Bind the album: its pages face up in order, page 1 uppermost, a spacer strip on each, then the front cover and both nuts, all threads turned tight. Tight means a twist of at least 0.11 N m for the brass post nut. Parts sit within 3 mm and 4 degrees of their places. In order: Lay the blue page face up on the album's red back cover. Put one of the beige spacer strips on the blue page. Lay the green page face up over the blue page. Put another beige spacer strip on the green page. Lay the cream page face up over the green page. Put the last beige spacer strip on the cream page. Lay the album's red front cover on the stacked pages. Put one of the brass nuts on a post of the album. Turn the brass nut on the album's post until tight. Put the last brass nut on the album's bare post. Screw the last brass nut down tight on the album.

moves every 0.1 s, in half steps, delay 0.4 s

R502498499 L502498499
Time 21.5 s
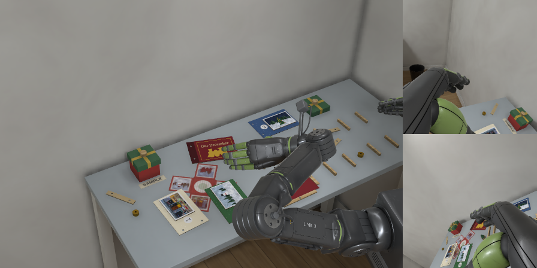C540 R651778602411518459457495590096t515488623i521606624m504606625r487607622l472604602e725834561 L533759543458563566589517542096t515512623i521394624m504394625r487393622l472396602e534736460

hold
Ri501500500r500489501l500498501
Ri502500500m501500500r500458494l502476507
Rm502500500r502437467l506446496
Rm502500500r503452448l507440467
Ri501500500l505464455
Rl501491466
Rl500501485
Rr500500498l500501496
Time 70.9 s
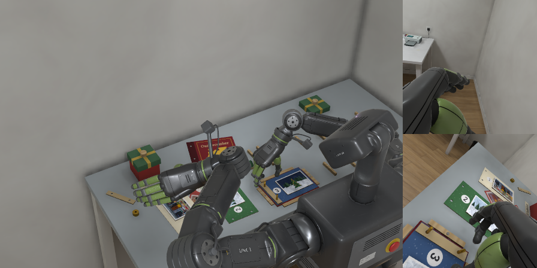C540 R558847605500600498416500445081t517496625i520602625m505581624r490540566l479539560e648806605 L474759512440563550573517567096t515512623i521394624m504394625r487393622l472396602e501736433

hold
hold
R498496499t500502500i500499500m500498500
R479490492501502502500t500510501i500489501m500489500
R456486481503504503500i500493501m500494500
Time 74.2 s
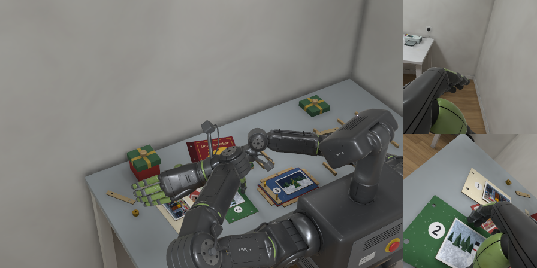C540 R526856593499600501412500453082t515498624i524595625m506596625r490540566l479539560e621810599 L474759512440563550573517566096t515512623i521394624m504394625r487393622l472396602e501735433

Rm500500501
R502498501
hold
hold
hold
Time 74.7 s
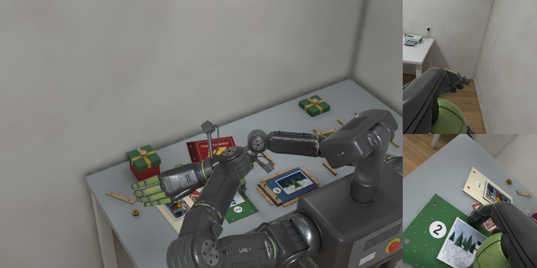C540 R526857593499600501412499453082t515498624i524595625m506595625r490540566l479539560e621810599 L474759512440563550573517567096t515512623i521394624m504394625r487393622l472396602e501735433

Rt500506500i500494500m500495500
hold
Rt500506500i500494500m499500500
Rt500506500i500494500m500502500
Rt500501500i500494500
Rt500508501i500496501m500495500r500500499l500500499
Rm500494500r500501498l500500498
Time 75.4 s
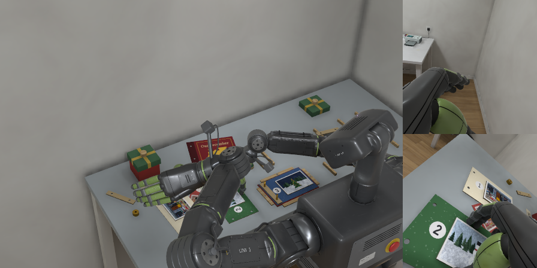C540 R526857593499600501412499453073t515503624i524589625m506593625r490540566l479539560e621810599 L474759512440563550573517567096t515512623i521394624m504394625r487393622l472396602e501735433

Rt500509500r500500498
Ri499495500r500501498l500501498
Ri499496500r500500498
R502500499t500507500i500495500m500498500
R502500501t500507500i500494500m500497500
R504498501t500508500i500494500m500496500r500500499l501500499
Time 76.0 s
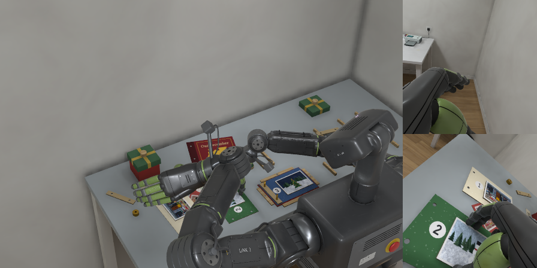C540 R526857593499600501412500453065t515508624i524588626m506589625r490540564l478539557e621810599 L474759512440563550573517567096t515512623i521394624m504394625r487393622l472396602e501735433

Rt500508500i500494500m500496500
R502500499t500509499m500496499r500501498l500500499
Rt501510499i500494499m500496499l500500499
Rt501511499m500495500
Rt501513499i499493500m500495500r500500499l500501499
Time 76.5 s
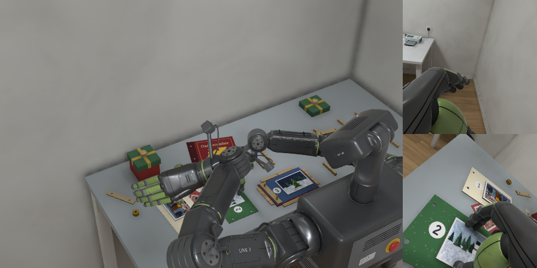C540 R527856593499600501412500453058t515512625i524584626m506586625r490540562l479540556e621810599 L474759512440563550573517567096t515512623i521394624m504394625r487393622l472396602e501735433

Rt501514499i499493500m500494500r499500498l500501499
Rt501515498i499492499m500494499l500501498
Rt501516498m500493499r500501499
Rt501518497i499491499r500501499
hold
Rt502520497i499490500m500491499r500501499l500500499
Rt502521497r500501499
Rt502523496i499489499m500490498r500501498
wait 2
